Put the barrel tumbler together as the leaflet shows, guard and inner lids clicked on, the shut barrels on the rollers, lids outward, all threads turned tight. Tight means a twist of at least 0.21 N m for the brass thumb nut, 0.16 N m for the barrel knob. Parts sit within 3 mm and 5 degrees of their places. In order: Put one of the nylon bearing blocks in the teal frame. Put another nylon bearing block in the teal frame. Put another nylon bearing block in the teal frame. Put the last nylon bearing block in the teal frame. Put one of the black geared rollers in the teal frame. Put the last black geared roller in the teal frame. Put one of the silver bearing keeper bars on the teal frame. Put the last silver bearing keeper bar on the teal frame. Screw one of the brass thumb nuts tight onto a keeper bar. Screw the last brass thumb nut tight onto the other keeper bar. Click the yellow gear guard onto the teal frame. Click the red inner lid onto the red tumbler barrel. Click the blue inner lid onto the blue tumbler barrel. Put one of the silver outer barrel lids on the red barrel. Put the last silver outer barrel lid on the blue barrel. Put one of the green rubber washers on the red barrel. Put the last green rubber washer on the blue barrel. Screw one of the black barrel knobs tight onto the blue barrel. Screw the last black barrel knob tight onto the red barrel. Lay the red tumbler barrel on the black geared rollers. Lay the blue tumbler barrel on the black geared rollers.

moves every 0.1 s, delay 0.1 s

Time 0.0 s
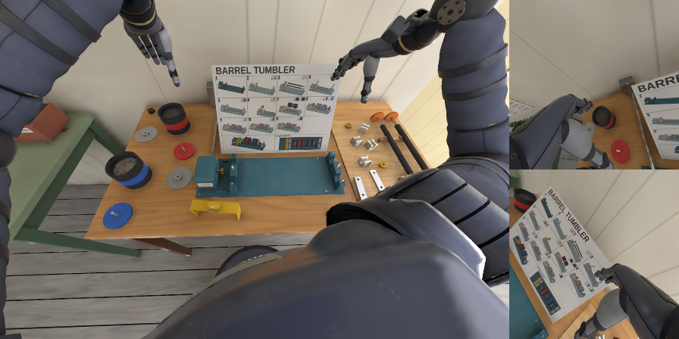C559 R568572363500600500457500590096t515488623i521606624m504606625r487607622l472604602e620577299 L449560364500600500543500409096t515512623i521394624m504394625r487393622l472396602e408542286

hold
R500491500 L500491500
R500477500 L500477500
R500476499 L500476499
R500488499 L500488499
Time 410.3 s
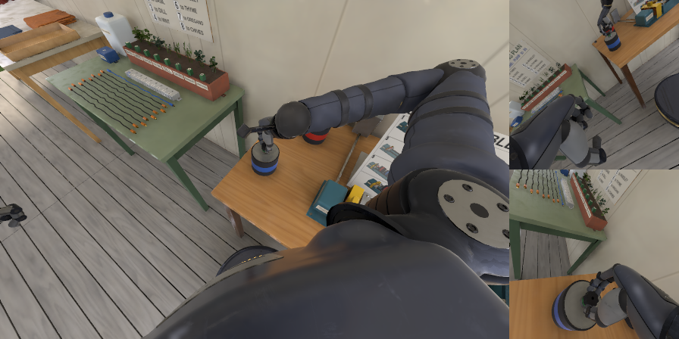C559 R512611344499600499486500599021t515526624i524563626m505563625r490543556l478542551e595552333 L375592269500600500443500418021t517478606i517427607m506457574r490460566l478461559e377547175

R501503499500554499500
R501503499499554499500
R501503499499548499500
R501502499500528498500e470450506
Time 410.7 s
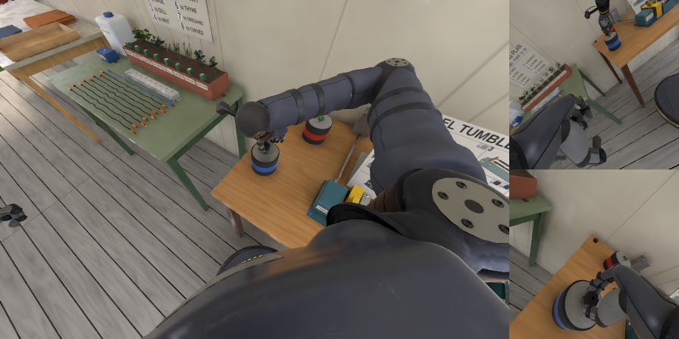C559 R512611344499600500562501578021t515526624i524563626m505563625r490543556l478542551e573555342 L375592269500600500443500418021t517478606i517427607m506457574r490460566l478461559e377547174

R501502499500510499500
hold
hold
Rt501513497i498493498m500493498e497497500
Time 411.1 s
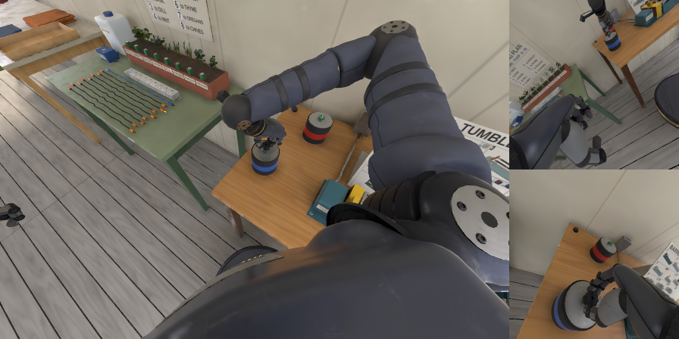C559 R512610344500600501580500560021t515527624i524563626m505563625r490543556l478542551e566542344 L375591269500600500443500418021t517478606i517427607m506457574r490460566l478461559e377547175

Rt500503500i500498500m500498500
R501502499500499500500t500499500i500501500m500501500e499493500
R501503499500495500500t500498500i500502500m500502500e499491499
R500503500499476500500t500497500i500504500m500504500e511490497
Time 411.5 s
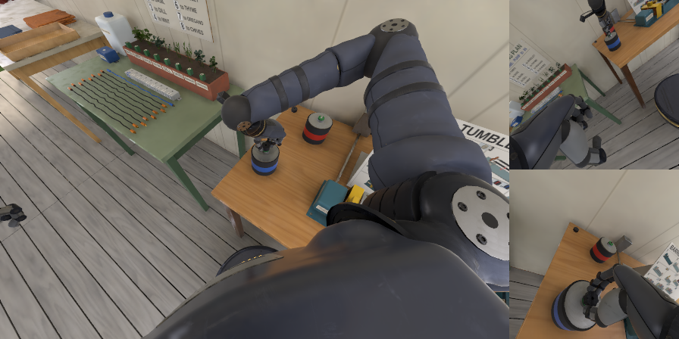C559 R512612344500600500579500561024t516525625i525564626m505564626r490543556l478542551e566541344 L375592269500600500443500418021t517478606i517427607m506457574r490460566l478461559e377547174

R500501501499455500500t500496500i500507500m500506500r500499501l500500501
R500499500500445500500t500494500i500510500m500509500r500498503
R501499499501444501500t500496500r500497505l501498505
R500499500500444501500i499503500m501504500r500499506l500499503
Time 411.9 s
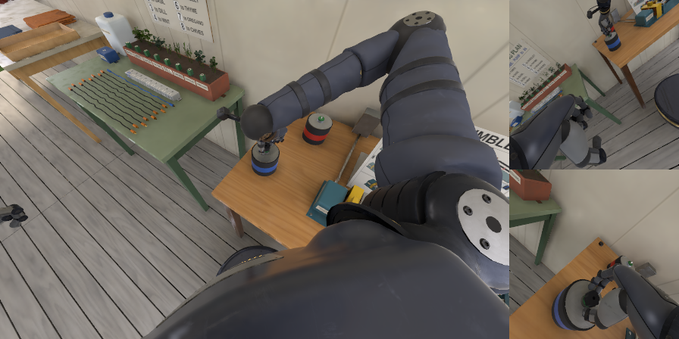C559 R512613344501600499534501594035t515521625i525571626m505570625r490542557l478542552e576538341 L375593269500600500443500418021t517478606i517427607m506457574r490460566l478461559e377547174

R500499500500444501500r500499505l500499502
R500499500501447501500r500499503l501498503e554506466
R500499500501452501500r500500502 Le500501500
R499499500500457501500r500500502
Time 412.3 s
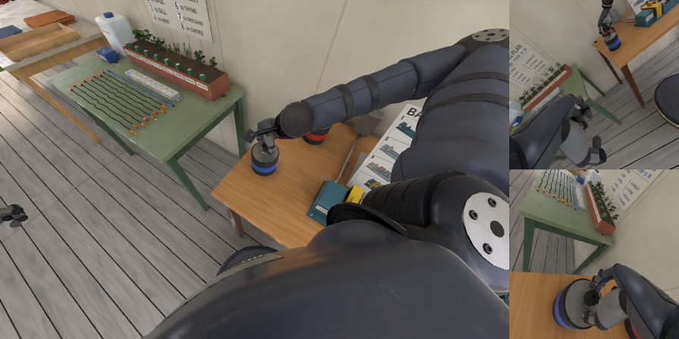C559 R512613343501600499454501589041t515518625i524575626m506574625r490540564l478539556e600540329 L375593269500600500443500418021t517478606i517427607m506457574r490460566l478461559e377547174

R499499500500463501500l500500501
R500499501500467501500r500500501l500501501e510496490
R500500501499468501500
R500499501500468501500l500501501e501502499
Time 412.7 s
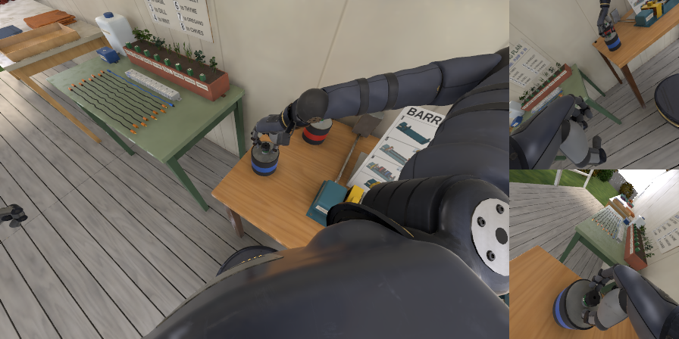C559 R512613343501600500412501548041t515518625i524575626m506574625r490540565l479538558e609540321 L375593269500600500443500418021t517478606i517427607m506457574r490460566l478461559e377547174

R500500501500469501500e500511501
R500500501500469501500e498515504
R500499500500467500500e493516508
R500500499500461500500e487518513 Le499498501
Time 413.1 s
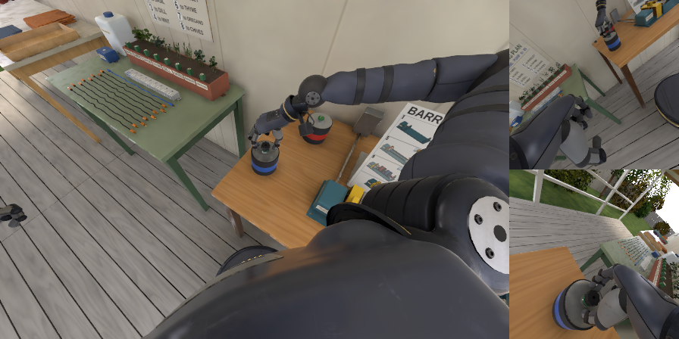C559 R511612344500600500400500503041t515518625i524575626m506574625r490540566l479539559e608543322 L375592269500600500443500418021t517478606i517427607m506457574r490460566l478461559e377547174

R500500499500456500500
R500501499500451500500
R500501500500446500500
R500500500500444500500
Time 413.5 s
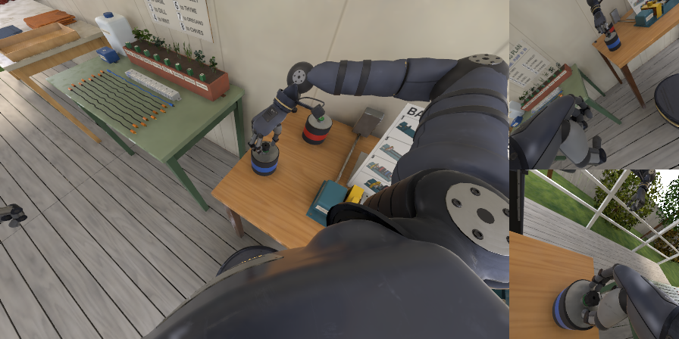C559 R512612343500600500418500442041t515518625i524575626m506574625r490540566l479539559e600549330 L375592269500600500443500418021t517478606i517427607m506457574r490460566l478461559e377547174

R500500500500443500500
R500500500500443499500
R501500500500445499500
R501500500501462499500
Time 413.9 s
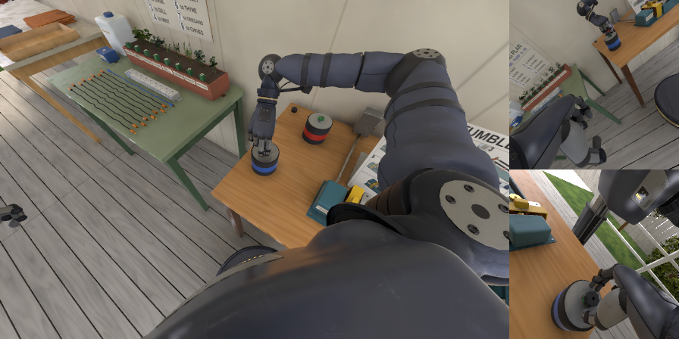C559 R512612343499600500490499400041t515518625i524575626m506574625r490540566l479539559e582551340 L375592269500600500443500418021t517478606i517427607m506457574r490460566l478461559e377547174

R500500501501485499500
R501500501501497499500
hold
R501500500
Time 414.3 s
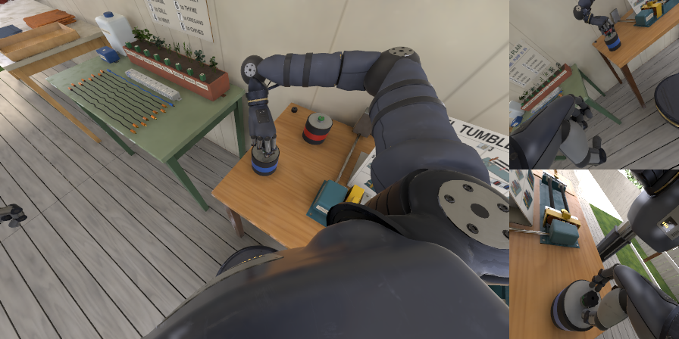C559 R512612343500600500524500403041t515518625i524575626m506574625r490540566l479539559e574551342 L375592269500600500443500418021t517478606i517427607m506457574r490460566l478461559e377547174

hold
R500499500t500506500i500493500m500495500
hold
R501498501t500506500i500493500m500495500
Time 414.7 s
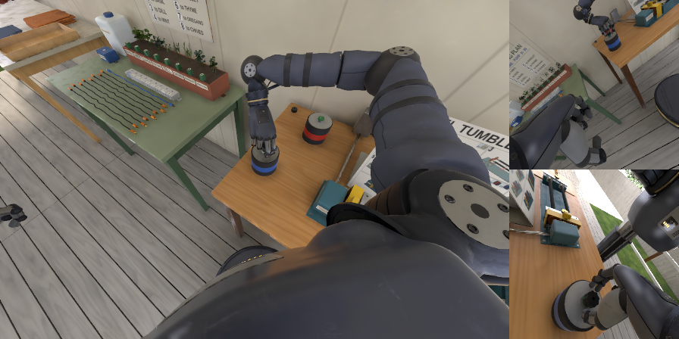C559 R512612343500600500524500403039t515519625i524573626m506573626r490540566l479539559e575551342 L375592269500600500443500418021t517478606i517427607m506457574r490460566l478461559e377547174

R501497502500501500500t499505500i500492500m500494500
Rt500505500i500493500m500495500
Rt500506500i500492500m500494500
R500501500t500506498i499495498m500497498
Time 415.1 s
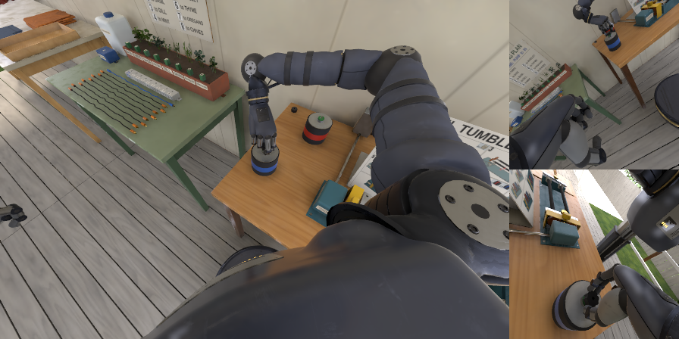C559 R512611344500600500523500403025t515526625i524564627m506567626r490540566l479539559e575551342 L375592269500600500443500418021t517478606i517427607m506457574r490460566l478461559e377547174

Rt501514496i499492497m500494497r500501498l500500498
R500502501t502521493i498489496m499491496r500500497l501500497
R500503501t502521493i498489496r500500497
R500503500500509500500t502521494i498488496m500490497r500500497l501501497
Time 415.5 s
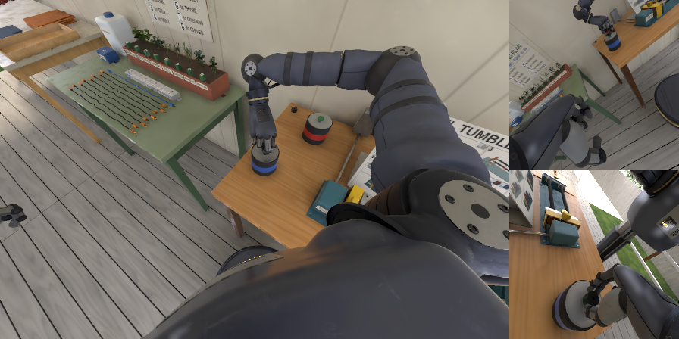C559 R512612344500600500523500403021t515528624i524563626m506565625r490540563l479539557e575551342 L375592269500600500443500418021t517478606i517427607m506457574r490460566l478461559e377547174

R499503500500531500500r500500497
R499503500500550500500r500500497l500500498
R500503500500557500500r500500497l500500498
R500503501500558501500
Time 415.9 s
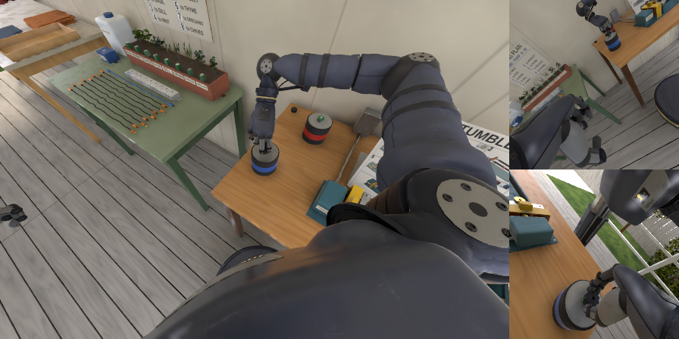C559 R512612344501600500471500404021t515528624i525562626m507565625r490540560l479540554e583553339 L375592269500600500443500418021t517478606i517427607m506457574r490460566l478461559e377547175

R499503502500558501500m499490496r500501497l500501498
R499503502500555500500
R500503502500550500500
R500503502500546501500t503521494i497488496r499501499l500501499
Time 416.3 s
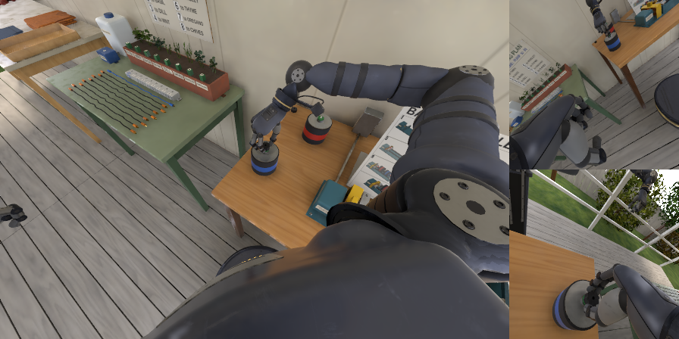C559 R511612344501600500410501456021t515528624i525562626m506565625r490541557l479541552e601553329 L375592269500600500443500418021t517478606i517427607m506457574r490460566l478461559e377547175

R500502503500542501500
R500502503500538501500
R501503502501536500500m499491497r500502499
R501503502500536500500
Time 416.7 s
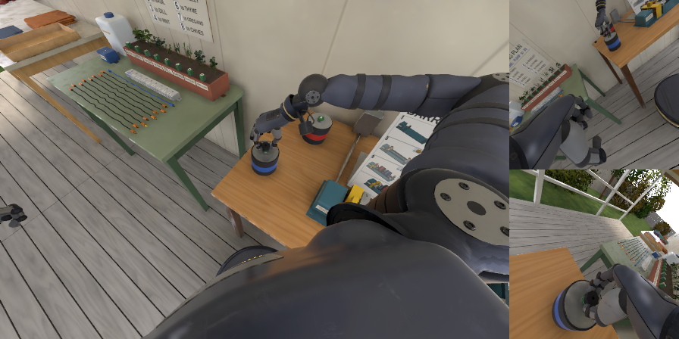C559 R511612344500600500401500515021t516527624i524563626m506564625r490542556l478542551e610552321 L375592269500600500443500418021t517478606i517427607m506457574r490460566l478461559e377547175

R501503502500536500500
R501503502500537500500
R501503503500539500500
R502503503500543499500t500521493m500492497
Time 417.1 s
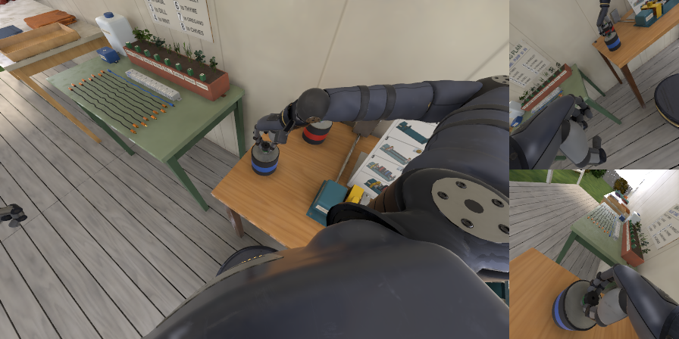C559 R511612344500600499423500564021t516527624i524563626m506564625r490543556l478542551e611553320 L375592269500600500443500418021t517478606i517427607m506457574r490460566l478461559e377547175

R502503502500548499500
R502503502500552499500e453486537
R502503502500556499500
R503502502501558499500e437489535
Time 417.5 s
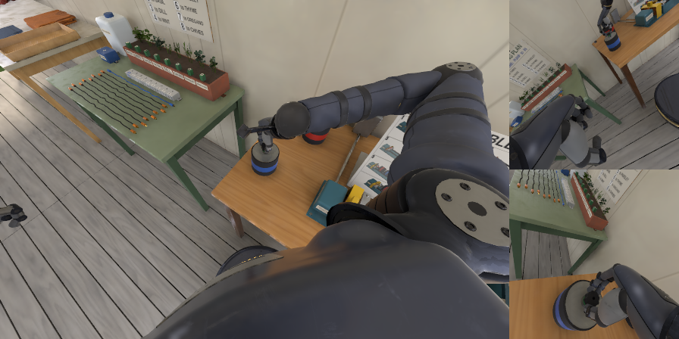C559 R511612344499600499486501599021t515527624i524562626m506564625r490543556l478542551e598553331 L375592269500600500443500418021t517478606i517427607m506457574r490460566l478461559e377547175

R502503501500558499500e439487527 Le500500501
R503503501499557498500e442475519
R503502500499555498500e447465511
R503502500500536498500e468474505
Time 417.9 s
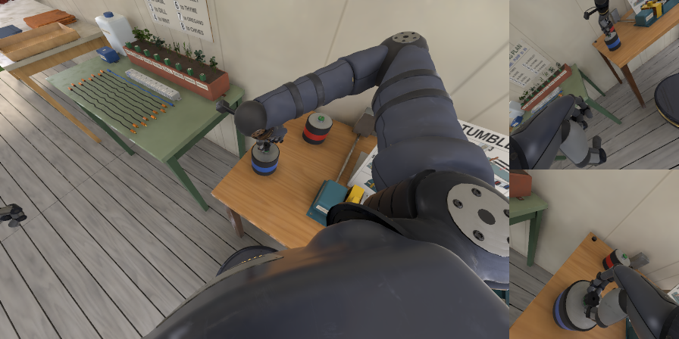C559 R512612344499600500565501576021t514527624i524562625m506564625r490543556l478542551e573545343 L375592269500600500443500418021t517478606i517427607m506457574r490460566l478461559e377547175

R502502500500514498500
hold
hold
Rt503518495i498491497m500494498e500496499
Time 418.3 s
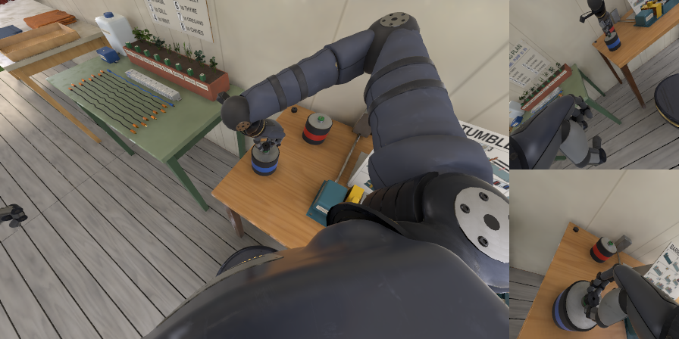C559 R512612344500600500580500560021t514527624i524562625m506564625r490543556l478542551e564539344 L375593269500600500443500418021t517478606i517427607m506457574r490460566l478461559e377547175

Rt501507499i499497499m500498499 Le500501500
R502502499500500500500t500499500i500501500m500501500e500493500
R503502500500496500500t500498500i500502500m500502500e500492499
R502502500500476500500t500497500i500503500m500503500e510490496
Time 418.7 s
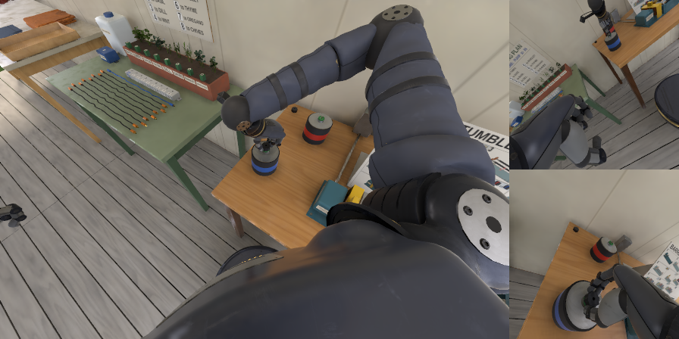C559 R512612344500600500580500560024t514525624i524563626m506565625r490543556l478542551e564537344 L375592269500600500443500418021t517478606i517427607m506457574r490460566l478461559e377547174

R501501500500455500500t500497500i500504500m500505500
R501500500500445500500t500493500i500511500m500508501r500499502l500500502
R501499500500443500500r500498506l501498505
R500499500500443500500t500498500r500498504l500499503
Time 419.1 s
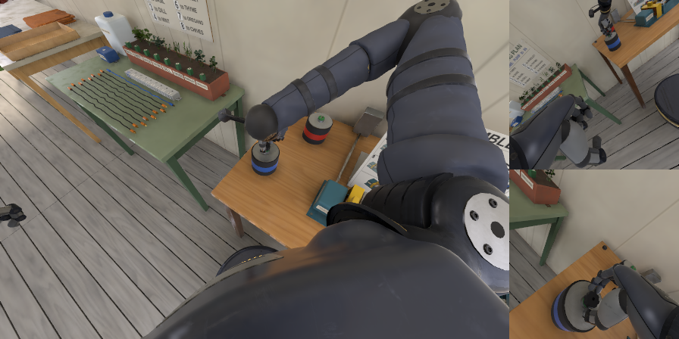C559 R512612344500600500526500597038t514519625i524571626m506572625r490543557l478542552e574533341 L375592269500600500443500418021t517478606i517427607m506457574r490460566l478461559e377547174

R499500499500443501500r500497504l501498505e562507470
R499500499500447501500m501501500r500498504
R500499499500452501500
R500499500500458501500l500500502
